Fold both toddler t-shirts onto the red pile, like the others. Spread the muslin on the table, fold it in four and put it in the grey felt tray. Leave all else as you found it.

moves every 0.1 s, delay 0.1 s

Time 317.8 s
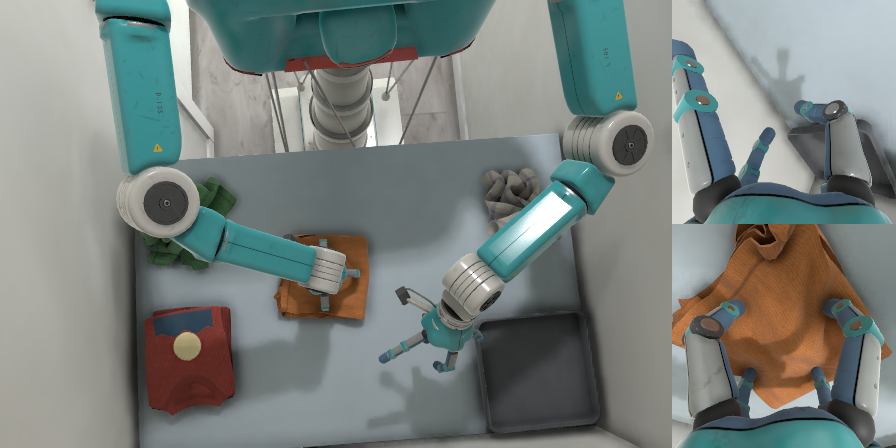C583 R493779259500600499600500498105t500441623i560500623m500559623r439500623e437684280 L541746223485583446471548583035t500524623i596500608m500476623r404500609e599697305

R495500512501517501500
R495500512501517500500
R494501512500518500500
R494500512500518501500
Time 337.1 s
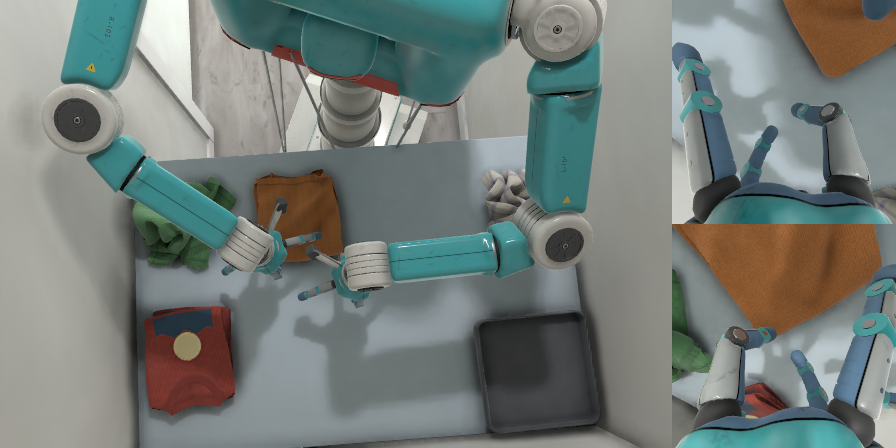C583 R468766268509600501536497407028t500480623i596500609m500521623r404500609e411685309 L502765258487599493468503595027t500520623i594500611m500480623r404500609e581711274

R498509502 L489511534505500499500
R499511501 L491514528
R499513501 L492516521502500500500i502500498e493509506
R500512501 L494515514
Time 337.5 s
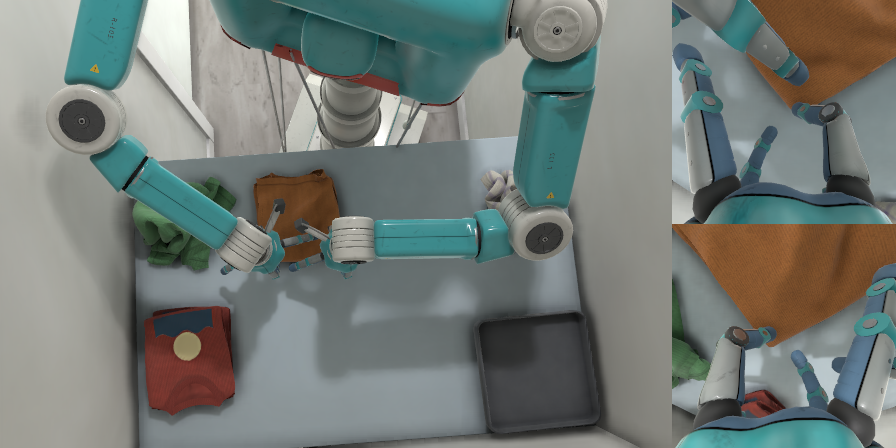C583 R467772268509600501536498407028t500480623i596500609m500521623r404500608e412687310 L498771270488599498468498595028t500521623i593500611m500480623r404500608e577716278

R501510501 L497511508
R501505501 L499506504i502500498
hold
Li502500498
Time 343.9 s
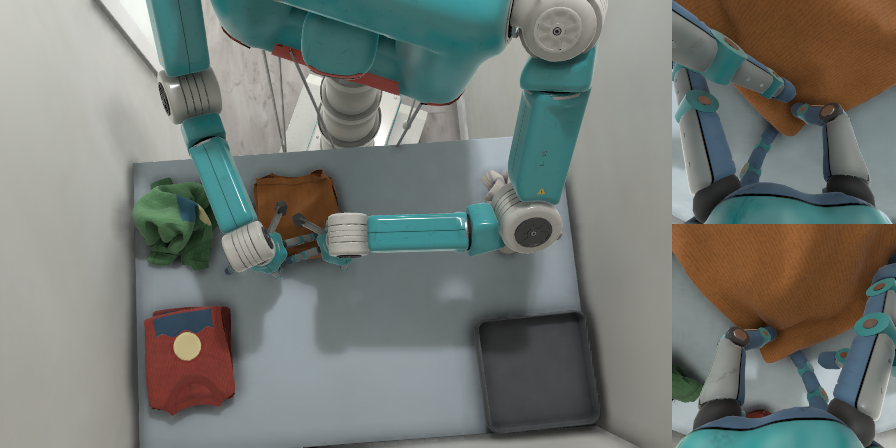C583 R467779268508600501537498407027t500480623i596500608m500521623r404500608e435728335 L497779272488599500469497595027t500520623i596500609m500480623r404500608e575719280

R500502502t500505500m500495500 L500501501t500496500m500504500
L499501502t500495500
R500501503t500505500m500495500 L499501503t500495500m500505500
R499501503t500504500m500495500 L500501502t500496500m500505500
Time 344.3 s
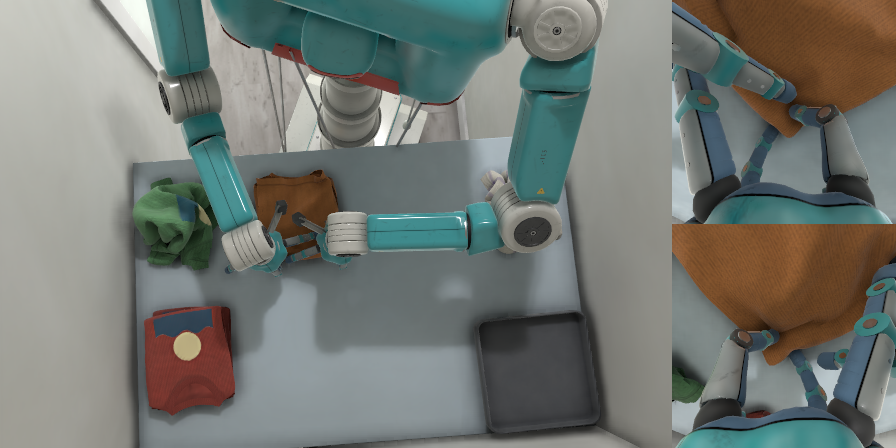C583 R467779269508600501537498407020t500484623i596500608m500518623r404500608e435728335 L497779273488599500469497595021t500516623i596500609m500482623r404500608e575719280

R499502503t500504500m500495500 L500501502t500496500m500505500
Rt500504501m500494500 L500502502t500496500m500506499
R500502502t500504501m500494500 L500502502t500496500m500507499
R499502503t500504500m500494499 L500501502t500501500m500507499
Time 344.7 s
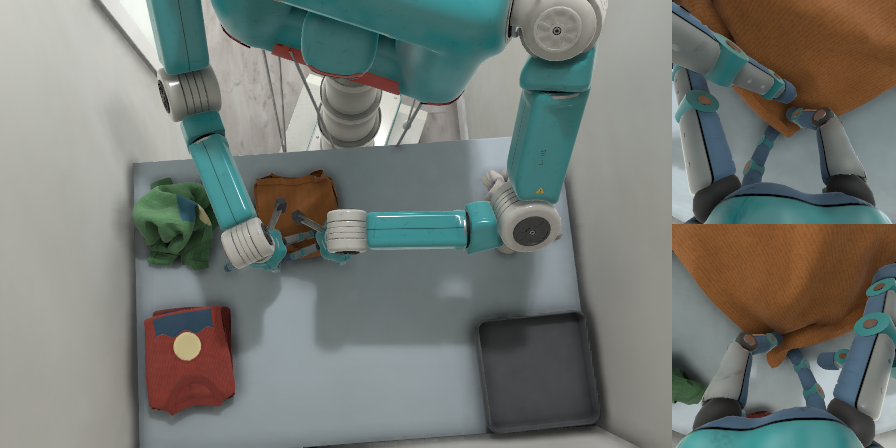C583 R467779270508600501537498407010t500490623i596500608m500513624r404500608e434729336 L496779274488599499469497595013t500512623i596500609m500485624r404500608e575720281

R499502503t500499500m500493499 L500502502m500507499
R499502503m500492499 L500502503m500508499
Rm500492498 Lm500508499
Rt500501500m500493497 Lm500509498
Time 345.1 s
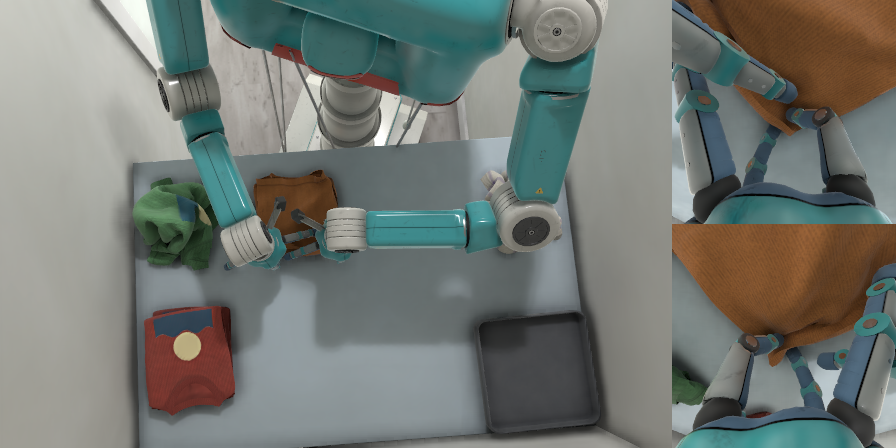C583 R467779270508600501537498407007t500490623i596500608m500510625r404500608e434730337 L496779274488599499469497595011t500513622i596500609m500489625r404500608e575720281

Rt500516491i497500502m500475482r503500502 Lt500499500m500508496
Rt500527480i495500504m500462463r505500504 Lt500484492i499500501m500527481r503500503
Rt500531472i495500504m500457451r505500504 Lt500473481i496500503m500539462r505500504
Rt500530474i495500504m500458452r505500504 Lt500469474i494500505m500542451r505500504
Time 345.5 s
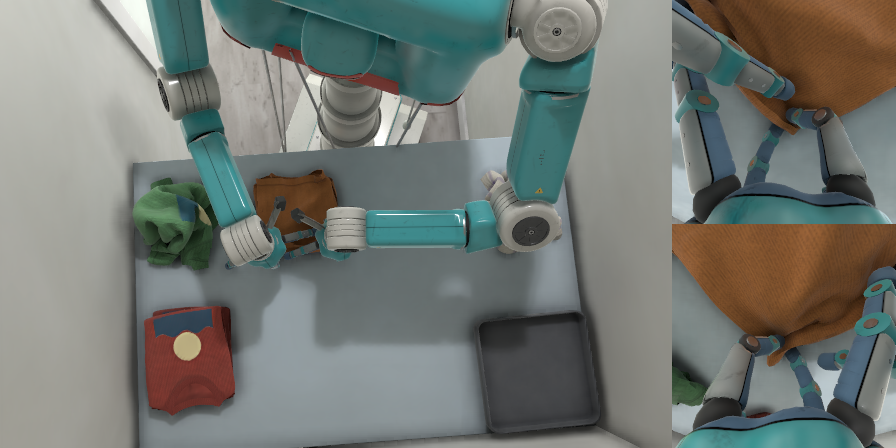C583 R466779270508600501537498407003t500493622i593500611m500509624r407500611e434730337 L496779274488599499469497595004t500511622i595500609m500494623r405500609e575720281

Rt500529474i495500504r505500504 Li494500505m500541452r505500504
R500501501i495500504r506500504 Li495500504r505500504
Ri494500504r506500504 Lt500472476i495500504r505500504
Ri494500504r506500504 Li495500503r506500504
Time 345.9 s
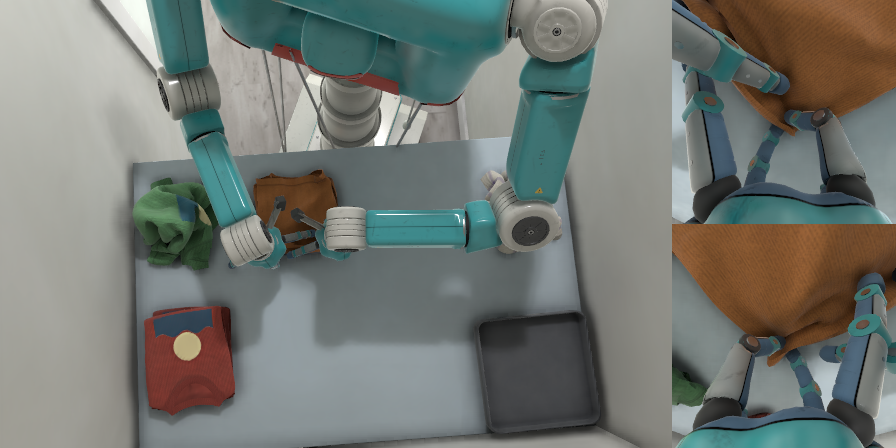C583 R466779270508600501537498407002t500493621i587500616m500509624r414500616e434730337 L496779274488599499469497595002t500510621i588500615m500494623r411500615e575720281

Ri494500503r506500503 Lr506500504
Ri494500503r506500503 Li498500502r506500504
Ri494500503r506500503 Li495500503r506500503
Ri494500503 Li495500503r504500502
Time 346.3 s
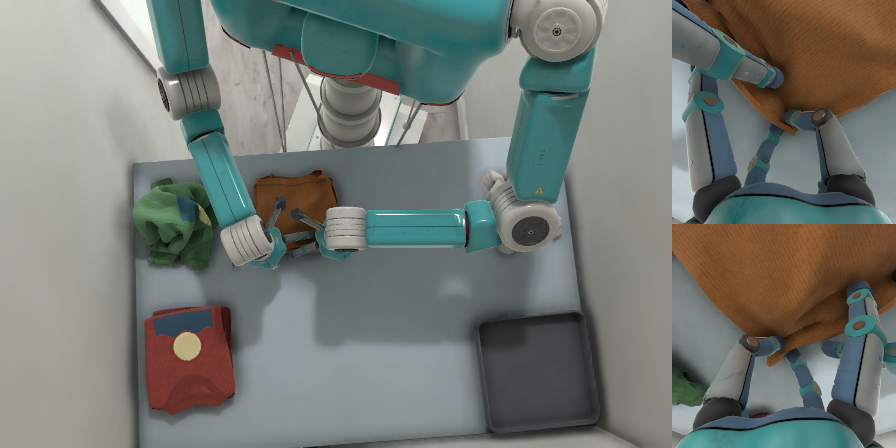C583 R466779270508600501537498407002t500493621i580500619m500509624r420500619e434730337 L496779274488599499469497595002t500510621i584500618m500494623r418500619e575720281

Rr503500502 Li496500502
Rr503500502 Li498500501r503500501
Li498500501
Li497500501r503500501
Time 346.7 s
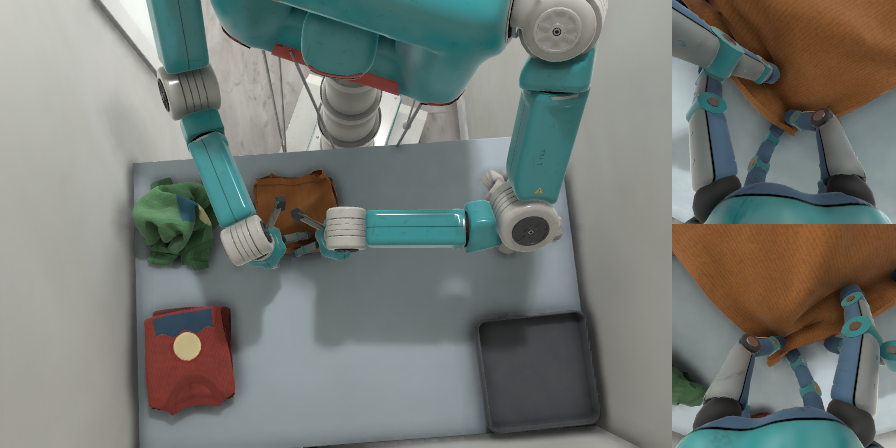C583 R466779270508600501537498407002t500493621i576500621m500509624r424500622e434730337 L496779274488599499469497595002t500510621i580500620m500494623r422500621e575720281

Lr502500501
Lr502500501
Li498500501
hold
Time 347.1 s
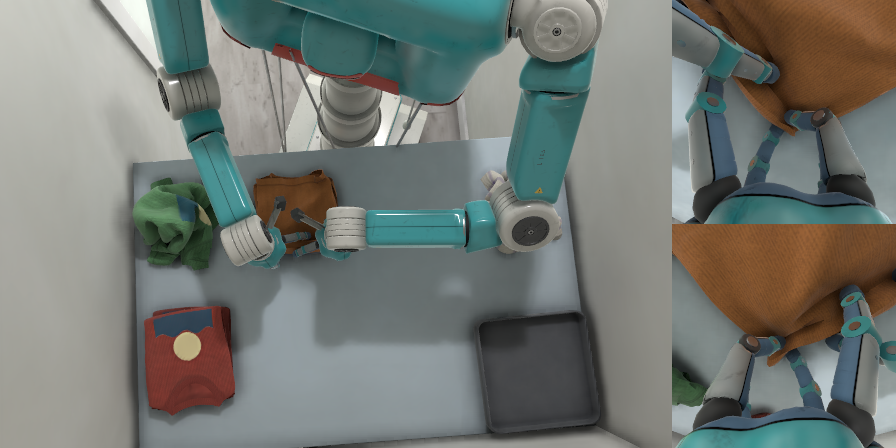C583 R466779270508600501537498407002t500493621i576500622m500509624r425500622e434730337 L496779274488599499469497595002t500510621i577500621m500494623r424500621e575720281

hold
hold
hold
hold
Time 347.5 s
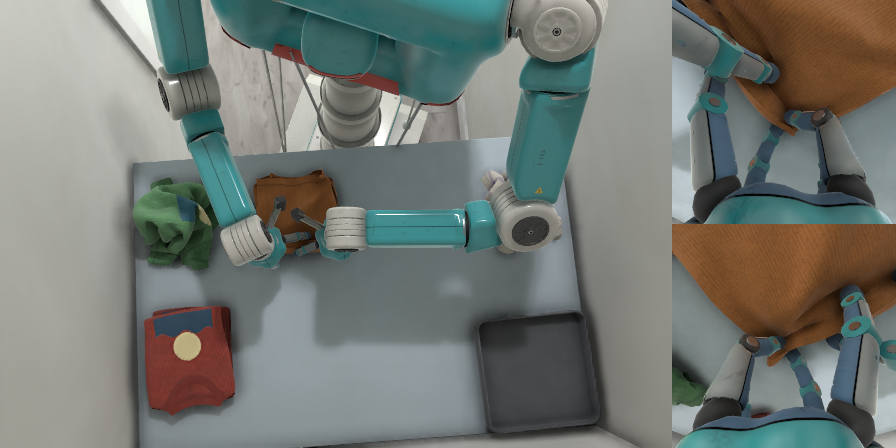C583 R466779270508600501537498407002t500493621i576500622m500509624r425500622e434730337 L496779274488599499469497595002t500510621i576500622m500494623r424500621e575720281

hold
hold
hold
hold
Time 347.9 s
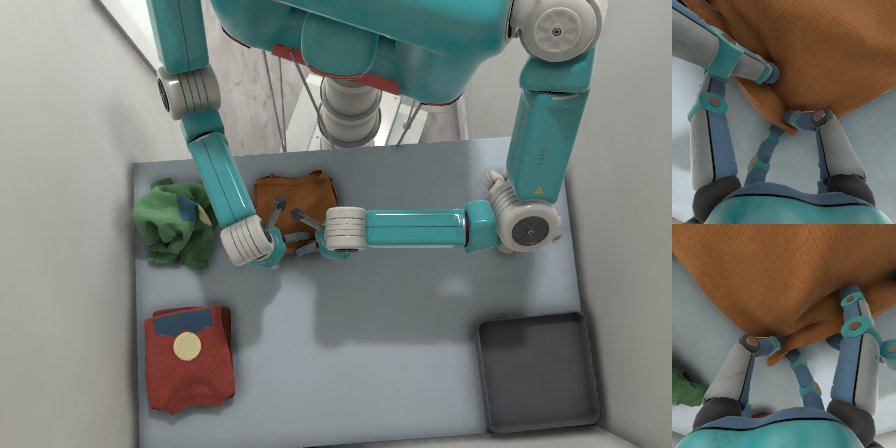C583 R466779270508600501537498407002t500493621i576500622m500509624r425500622e434730337 L496779274488599499469497595002t500510621i576500622m500494623r424500621e575720281

hold
hold
hold
hold
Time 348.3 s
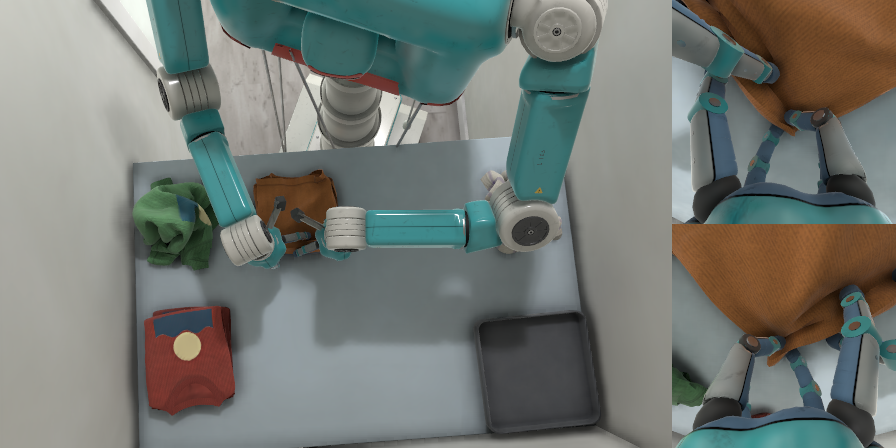C583 R466779270508600501537498407002t500493621i576500622m500509624r425500622e434730337 L496779274488599499469497595002t500510621i576500622m500494623r424500621e575720281

hold
hold
hold
hold
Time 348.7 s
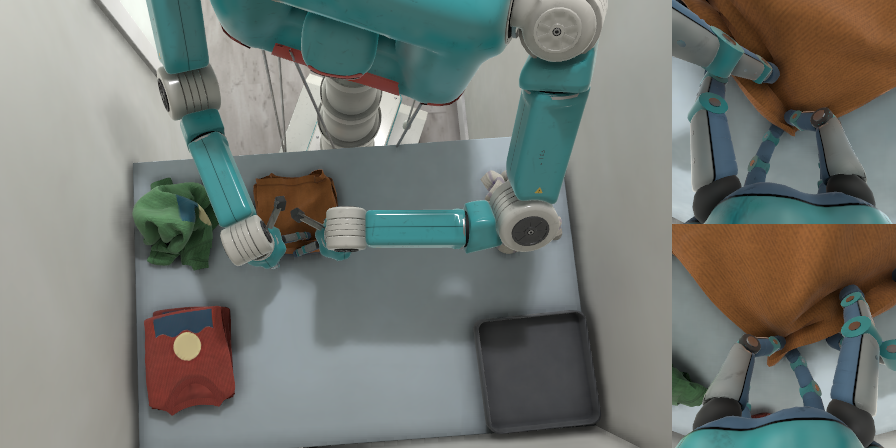C583 R466779270508600501537498407002t500493621i576500622m500509624r425500622e434730337 L496779274488599499469497595002t500510621i576500622m500494623r424500621e575720281

hold
hold
hold
hold
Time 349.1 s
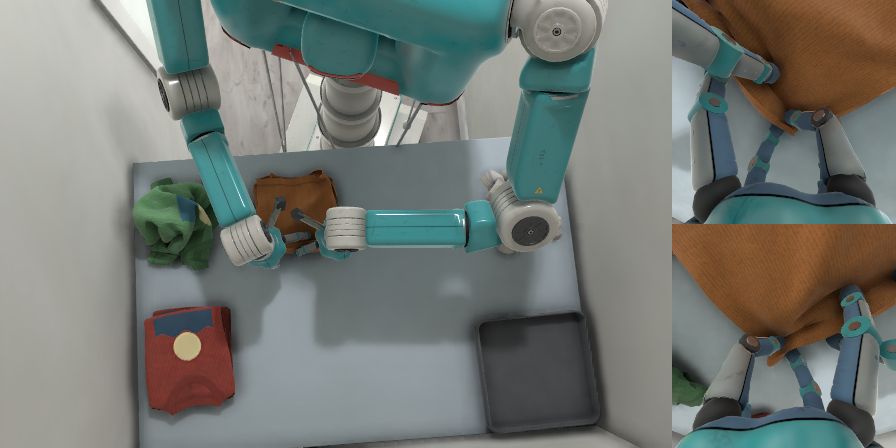C583 R466779270508600501537498407002t500493621i576500622m500509624r425500622e434730337 L496779274488599499469497595002t500510621i576500622m500494623r424500621e575720281

hold
hold
hold
hold
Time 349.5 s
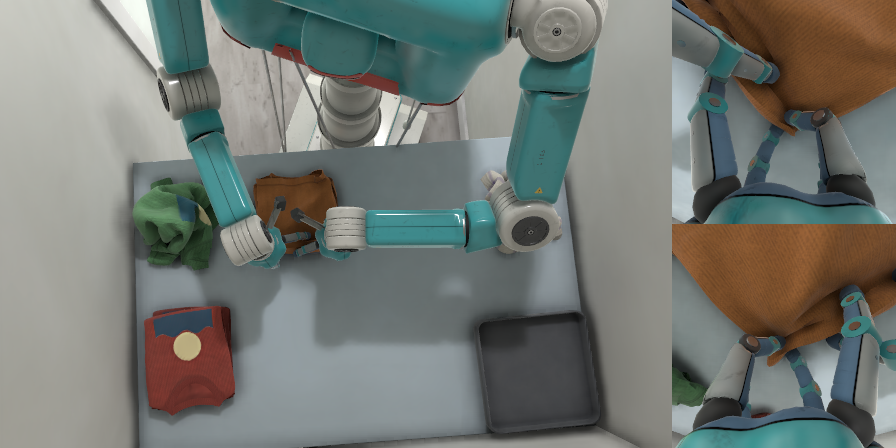C583 R466779270508600501537498407002t500493621i576500622m500509624r425500622e434730337 L496779274488599499469497595002t500510621i576500622m500494623r424500621e575720281

hold
hold
hold
hold
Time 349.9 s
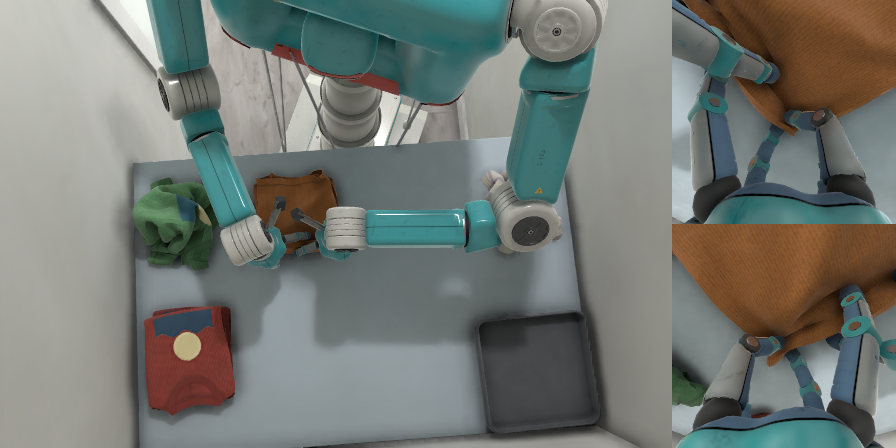C583 R466779270508600501537498407002t500493621i576500622m500509623r425500622e434730337 L496779274488599499469497595002t500510621i576500622m500494623r424500621e575720281

hold
hold
hold
hold
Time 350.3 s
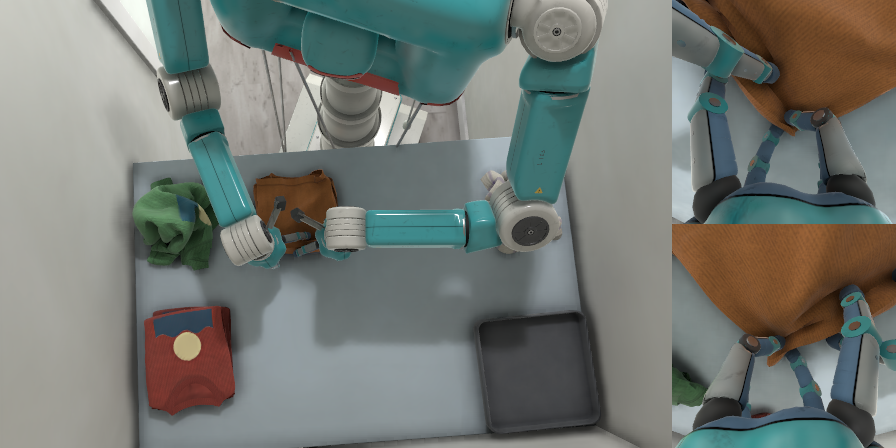C583 R466779270508600501537498407002t500493621i576500622m500509623r425500622e434730337 L496779274488599499469497595002t500510621i576500622m500494623r424500621e575720281

hold
hold
hold
hold
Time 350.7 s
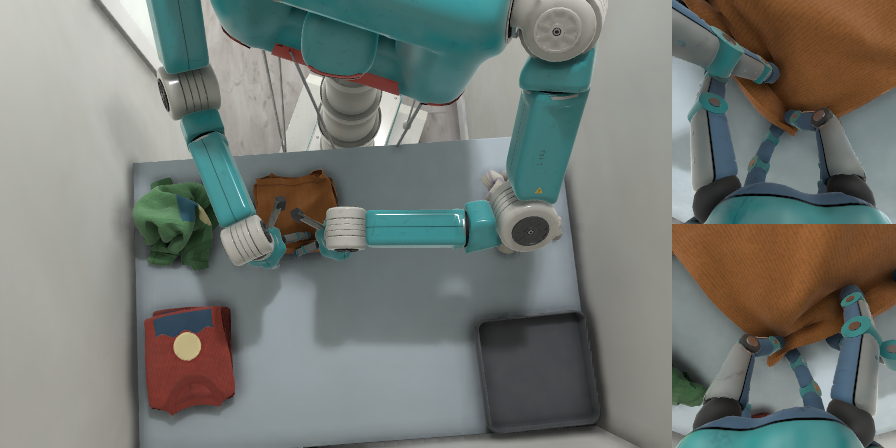C583 R466779270508600501537498407002t500493621i576500622m500509623r425500622e434730337 L496779274488599499469497595002t500510621i576500622m500494623r424500621e575720281

hold
hold
hold
hold
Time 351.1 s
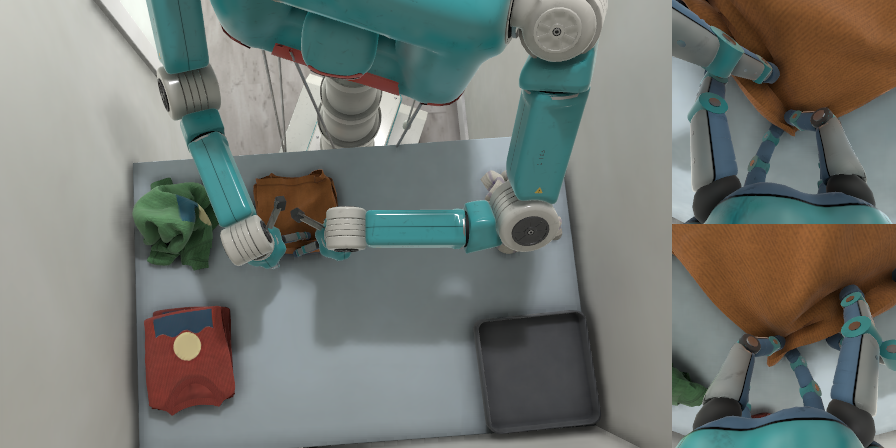C583 R466779270508600501537498407002t500493621i576500622m500509623r425500622e434730337 L496779274488599499469497595002t500510621i576500622m500494623r424500621e575720281

hold
hold
hold
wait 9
R500498501499500500500 L500498501499500500500
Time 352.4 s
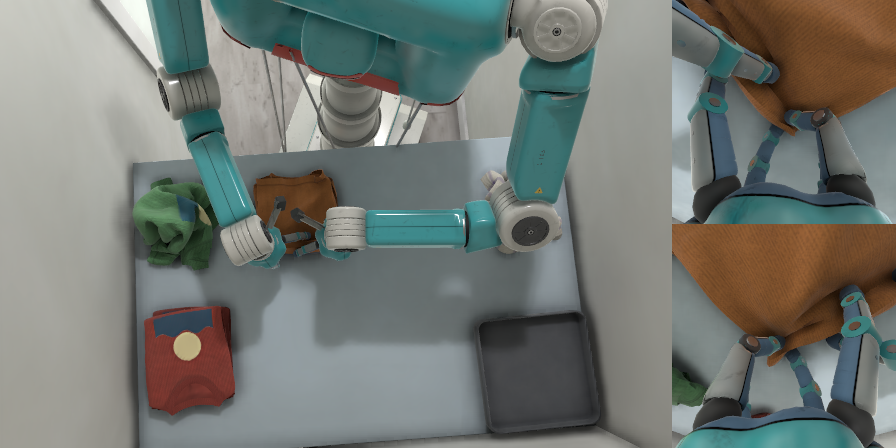C583 R466779270508600501537498407002t500493621i576500622m500509623r425500622e434730337 L496779274488599499469497595002t500510621i576500622m500494623r424500621e575720281

R500496502498500500500 L500496501498500501500
R500492502496500501500 L501492501496500501500
R500487502494500501500 L501487501494500501500m500540453
R500485502494500501500 L500484501493500501500
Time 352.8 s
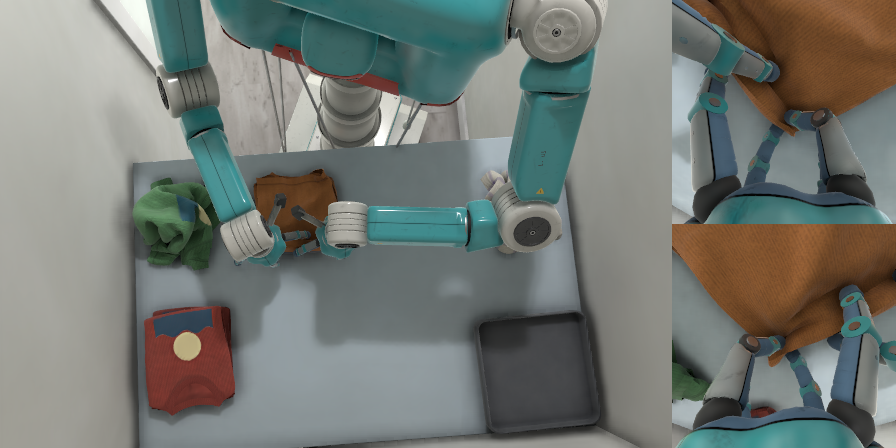C583 R466776271508600495537493407002t500493621i576500622m500509624r425500622e433731339 L496776275487599494469502595002t500510621i576500622m500494623r425500622e576720281

R500484502494500500500 L500483501493500502500
R500484502493500500500 L500484501494500502500
R500485502494500501500 L500486502494500501500
R500489502496500501500 L500489502495500501500
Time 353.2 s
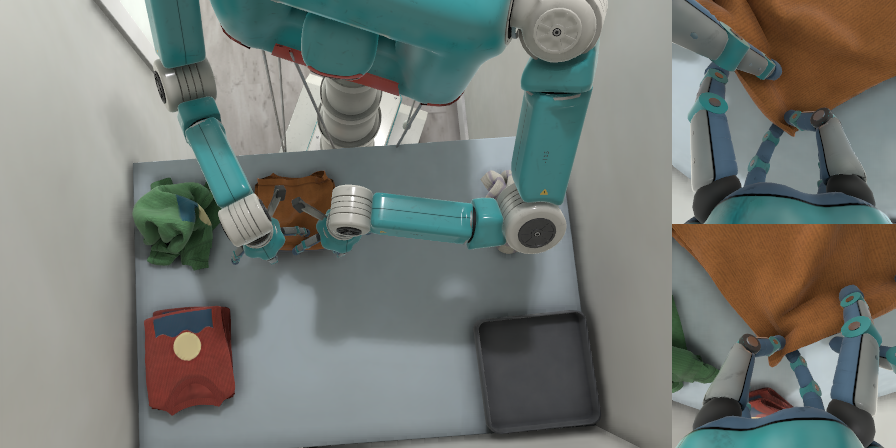C583 R466770271507599486536484408002t500493621i576500622m500509624r425500622e431733342 L496770275485598484469510594002t500509621i576500622m500494623r425500622e577719280

R500492501497500500500 L500492501
L501496500499500500500
L500498500
hold
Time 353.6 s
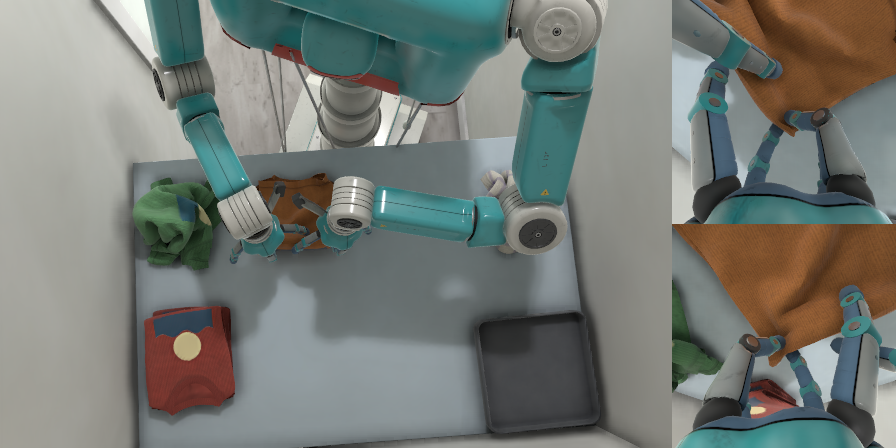C583 R466768271507598483536482409002t500493621i576500622m500509624r425500622e430733343 L496768275484597482469513594002t500509621i576500622m500494623r425500622e577719280

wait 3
Rr504500500
Rr509500502
Rr522500506
Rr522500505
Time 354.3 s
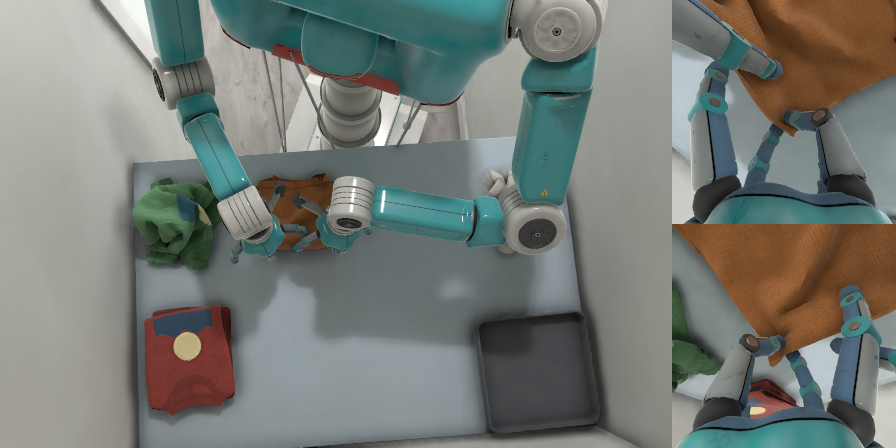C583 R466768271507598483536482409002t500493621i576500622m500509624r431500623e430733343 L496768275484597482469513594002t500509621i576500622m500494623r425500622e577719280

Rr522500503
Rr522500501
Rr522500499
Rr520500498
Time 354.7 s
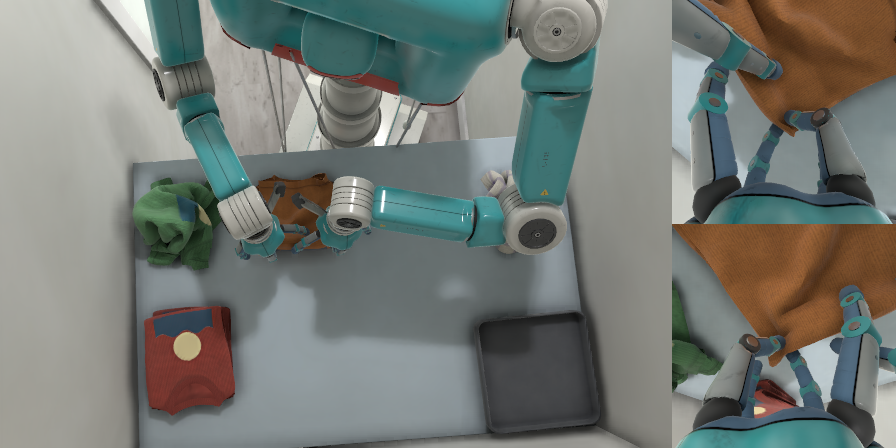C583 R466768271507598483536482409002t500493621i576500622m500509624r457500628e430733343 L496768275484597482469513594002t500509621i576500622m500494623r425500622e577719280

Rr515500497
Rr510500496
Rr506500497
hold
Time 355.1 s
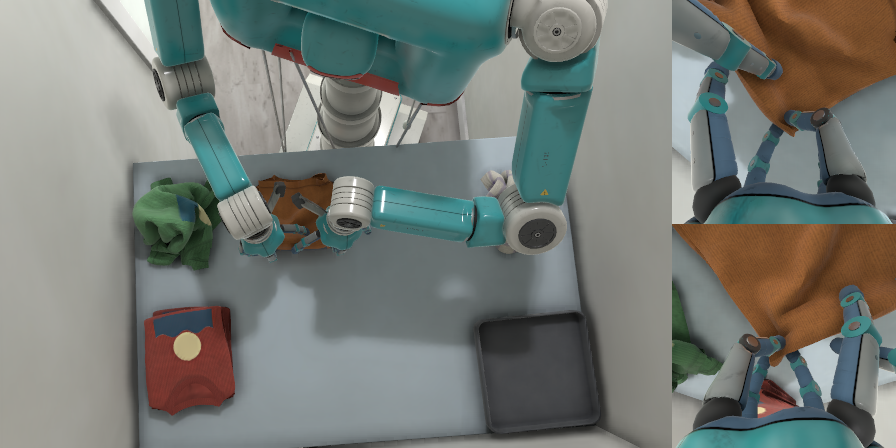C583 R466768271507598483536482409002t500493621i576500622m500509624r474500624e430733343 L496768275484597482469513594002t500509621i576500622m500494623r425500622e577719280

hold
R500495499498500501500 L500495500498500500500
R500491498496500501500 L500491499497500501500
R499486498495501501500 L499486498495501502500
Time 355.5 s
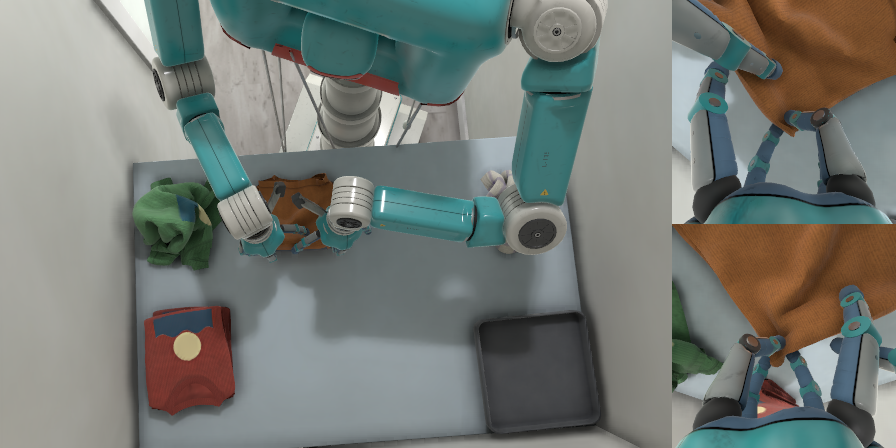C583 R466767271506598482537481409002t500493621i576500622m500509624r475500624e430733343 L496767274484597480469514594002t500509621i576500622m500494623r425500622e577718279

R498483497493501501500 L499482496493501502500
R498480495491501501500 L499479495491501502500e499492493
R498478495490501501500 L498477495490501502500e499491492
R498476495490500502500 L498477494490501502500e498492493
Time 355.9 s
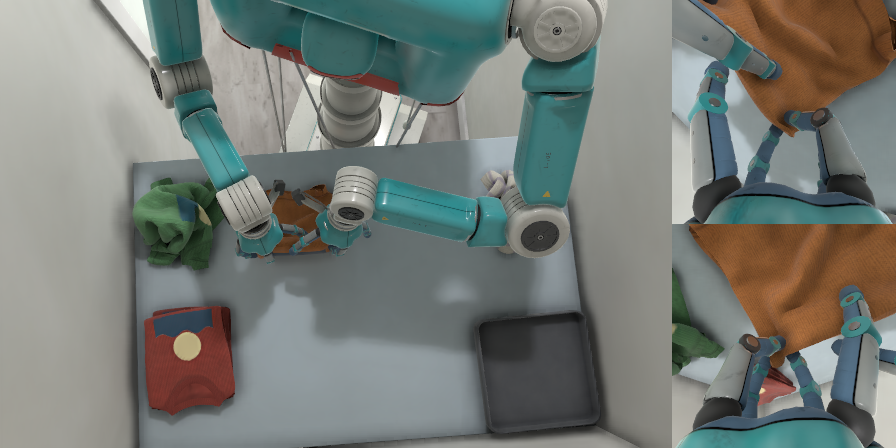C583 R465760269505595470535471411002t500494621i576500622m500509624r475500624e428733344 L496760272481593470470524592002t500509621i576500622m500494623r425500622e577715277

R498477495490500502500 L498477494490501502500
R499478495491501501500 L499478495491501502500
R499481496492501501500 L499480496492501502500
R499485497494500501500 L499485497493500502500
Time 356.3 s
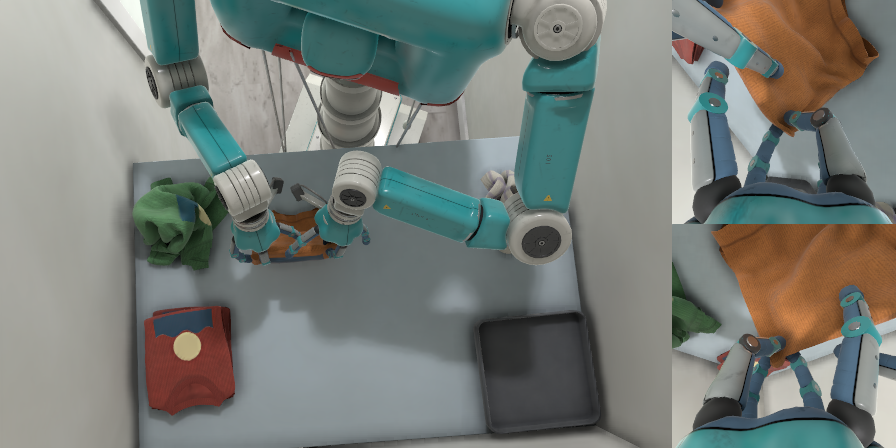C583 R465750266503590457535459416002t500494621i576500622m500509624r475500624e427733344 L495750269477588458470535589002t500509621i576500622m500494623r425500622e576713274

R499489498496500501500 L499490498495500501500
hold
L500497501
hold
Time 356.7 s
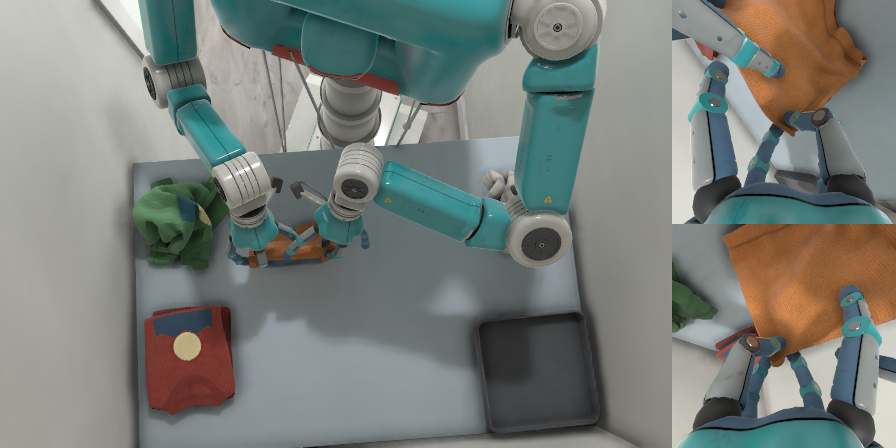C583 R464747265502588453536456418002t500494620i576500622m500509624r475500624e426733344 L494747268476585453470540587002t500509620i576500622m500494623r425500622e576712274

hold
hold
hold
hold
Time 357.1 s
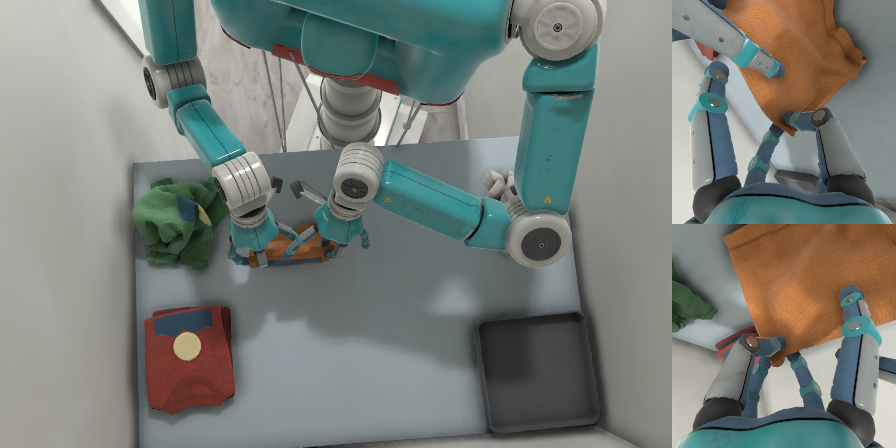C583 R464747265502588453536456418002t500494620i576500622m500509624r475500624e426733344 L494747268476585453470540587002t500509620i576500622m500494623r425500622e576712274

R500494498498500500500 L500495498498501501500
R499489495496501501500 L499490494496501501500
R497484491494501501500 L498484490494501501500
R496480488492501501500 L496479486492502502500e500487491
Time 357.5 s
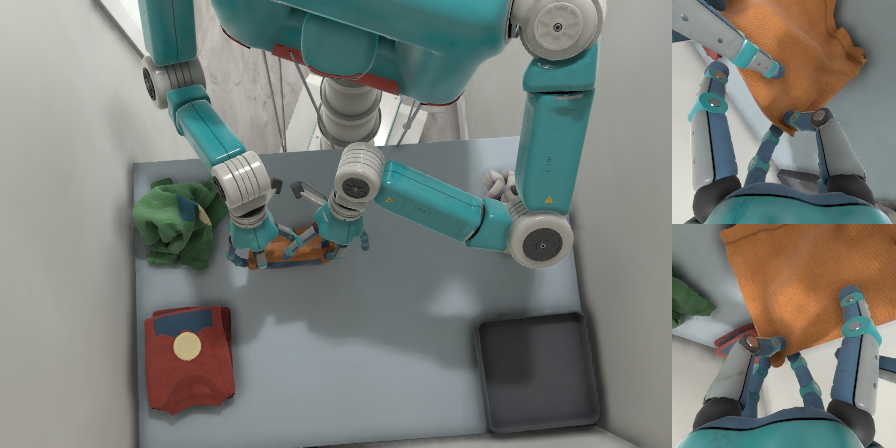C583 R464744264501586450535453419002t500494620i576500622m500509624r475500624e426732342 L494744267475583450470543585002t500509620i576500622m500494623r425500622e576710273

R494477485490502501500 L495477483490503503500
R493476482489502501500 L494477481489503503500
R492478481488501502500 L493479480489502502500t500473477
R491481481488501502500 L491481479489502502500
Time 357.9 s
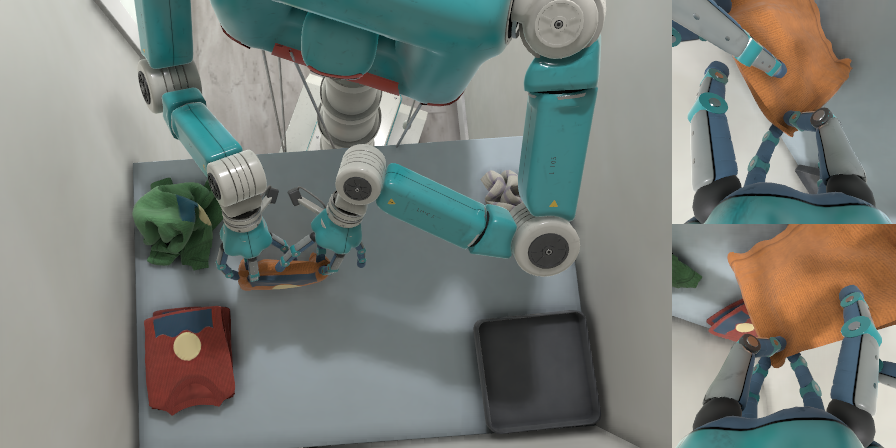C583 R462736257499579439534443425002t500494620i576500622m500509624r475500624e425730340 L492736260470575441472552580002t500509620i576500622m500494623r425500622e576706270

R490485480490501501500 L490485479490502502500
R489488479491501500500 L490487479491502501500e496490494
R487489479492501500500 L488489479491502501500e493488493
R485489479492501500500 L486489478492501501500
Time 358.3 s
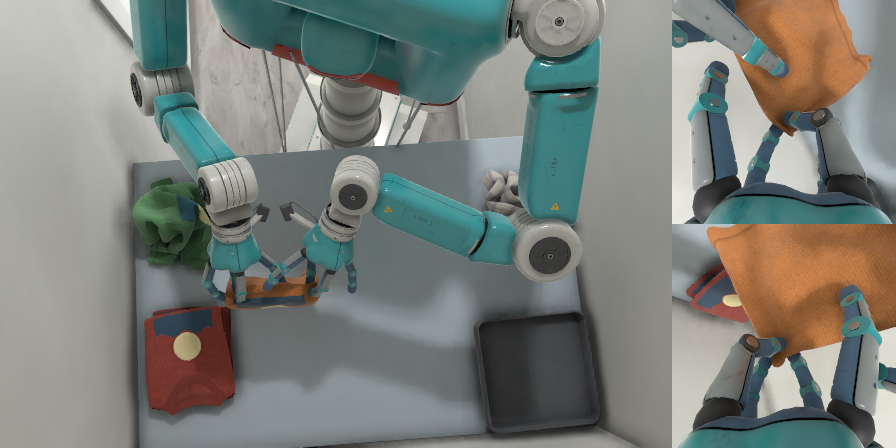C583 R457729247496568427534432435001t500495620i576500622m500509624r475500624e421728337 L487729249467563430473564571001t500509620i576500622m500494623r425500622e574700266

R484490478492500500500 L484490478493501501500
R483491477492500500500 L483491477492501500500
R481492477493501500500 L481492477492501500500t500474478
R480493477493501499500 L480493477493502501500
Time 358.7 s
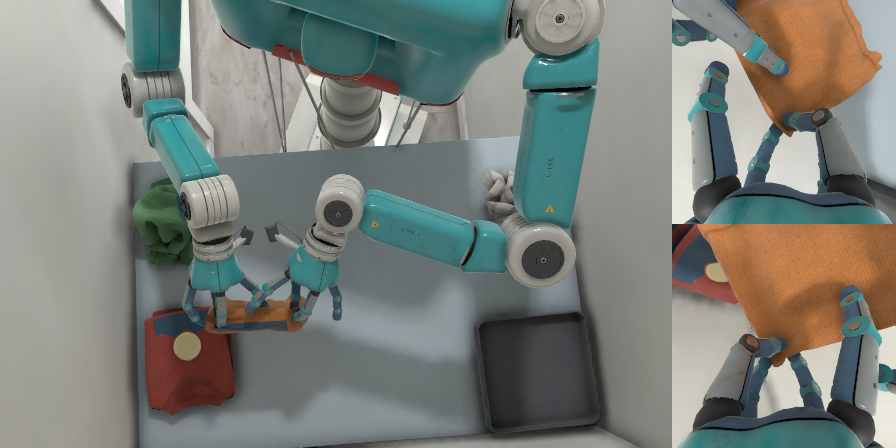C583 R450725236496559419534425443001t500495620i576500622m500510624r475500624e418725335 L480725238465555424473572564001t500508620i576500622m500494623r425500622e568698265

R480495478493500499500 L481494478493502500500e486493498
R482496480493500500500 L483495480493501500500e486493498
R486497485495500500500 L487497485495500501500
R491498490497500500500 L491499491497500501500
